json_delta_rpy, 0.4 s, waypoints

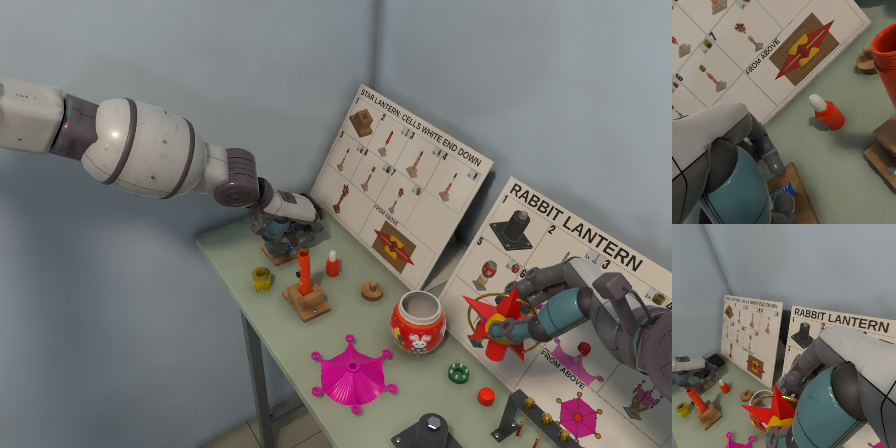R 661 -254 273, -2 71 -71, 100 3 0, 28, tips 22 31 153, 29 80 154, 6 79 154. L 877 226 26, 8 17 -98, -87 49 2, 11, tips 24 -36 133, 26 -80 135, 9 -54 93. Base. Camera 156 -290 770, 69 39 -61, 49 -87 0

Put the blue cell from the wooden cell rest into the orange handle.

{"right": {"position": {"x": 0.0, "y": -0.2, "z": 0.0}, "grip": 0.11, "thumb": {"thumb_x": 1.0, "thumb_y": 23.0, "thumb_z": -6.0}, "index": {"index_x": 0.0, "index_y": -15.8, "index_z": -5.0}, "middle": {"middle_x": 0.6, "middle_y": -7.6, "middle_z": -2.7}}, "left": {"position": {"x": 1.2, "y": 0.4, "z": -9.7}, "rotation": {"roll": 0.1, "pitch": 0.0, "yaw": 0.1}, "thumb": {"thumb_x": -0.1, "thumb_y": 0.2, "thumb_z": -0.1}, "index": {"index_x": 0.0, "index_y": -0.2, "index_z": 0.1}, "middle": {"middle_x": 0.0, "middle_y": -0.2, "middle_z": -0.2}}, "base": {"forward": -0.1, "left": 0.0, "turn_left": 0.0}}
